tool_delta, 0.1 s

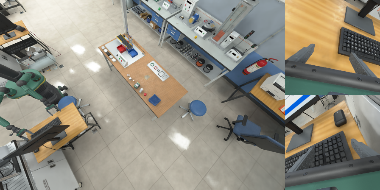R -1628 1621 -105, 69 51 -51, -70 31 -64, 110. L -1356 1619 254, 41 65 -64, -73 -18 -65, 107. Base. Camera 2434, 4 94 34, 100 -4 0

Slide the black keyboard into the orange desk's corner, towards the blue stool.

R500500500 L509514516498504497500 B500500500
